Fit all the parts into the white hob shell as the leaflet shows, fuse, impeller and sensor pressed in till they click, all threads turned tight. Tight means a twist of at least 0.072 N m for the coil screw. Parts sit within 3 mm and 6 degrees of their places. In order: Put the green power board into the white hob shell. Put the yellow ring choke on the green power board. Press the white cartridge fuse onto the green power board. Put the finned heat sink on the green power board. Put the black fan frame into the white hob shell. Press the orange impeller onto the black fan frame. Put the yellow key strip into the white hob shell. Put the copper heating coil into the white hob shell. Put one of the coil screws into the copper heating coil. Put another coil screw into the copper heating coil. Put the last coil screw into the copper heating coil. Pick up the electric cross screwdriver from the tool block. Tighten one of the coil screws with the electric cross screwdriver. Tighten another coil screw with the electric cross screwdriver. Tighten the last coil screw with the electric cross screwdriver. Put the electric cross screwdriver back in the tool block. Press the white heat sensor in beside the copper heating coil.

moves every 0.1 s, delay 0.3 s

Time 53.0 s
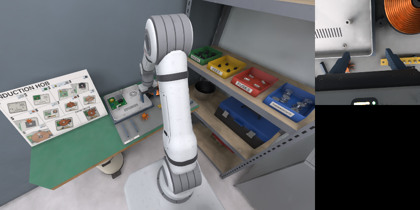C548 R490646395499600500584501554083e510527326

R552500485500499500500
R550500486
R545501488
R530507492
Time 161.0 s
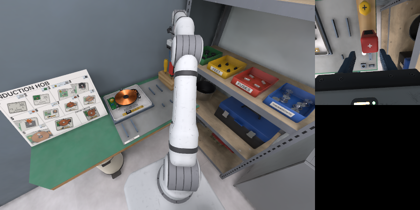C548 R531600442500600500585500553056e527543349

R505549481
R505549481
R505548481
R505549481
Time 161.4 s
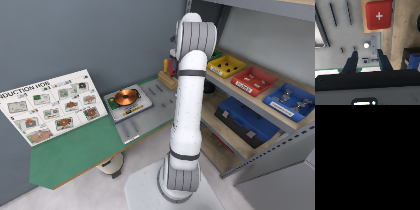C548 R535612428499600500585501553042e528533337

R505547483
R504543485
R503534491
R501524495
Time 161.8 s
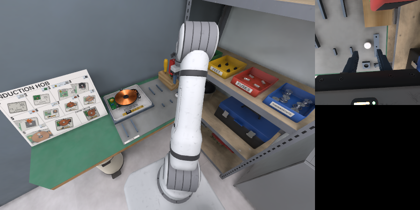C548 R537633420500600500585501553042e529533337

R500512499
hold
R500500500
hold
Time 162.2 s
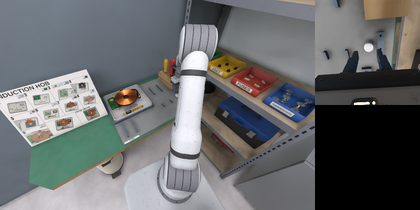C548 R539648416500600500585501553042e530536340

R500501500
R501507501
R502514502
R503516502
R502514502
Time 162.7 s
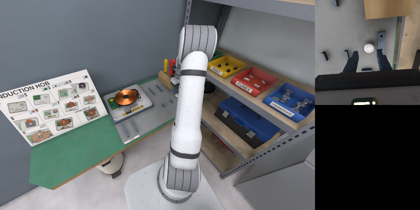C548 R539649416500600500585500553042e530536340

R501512501
R500510500
R500506499
hold
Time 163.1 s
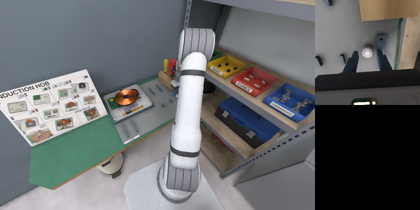C548 R540655417500600500585501553042e531539344

hold
R500500500500500500474
hold
hold
hold
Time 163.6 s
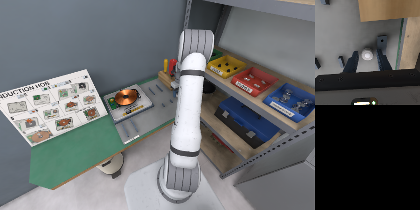C548 R540658417500600500585501553042e531540345

hold
hold
hold
hold
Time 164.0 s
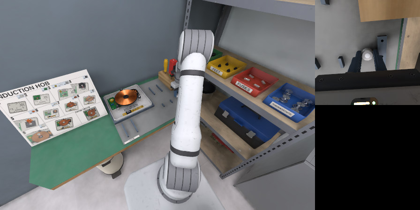C548 R540658417500600500585501553026e531540345

R500495500
R500490500
R500483500
R498477500
R487469498
R473465495
R458473494
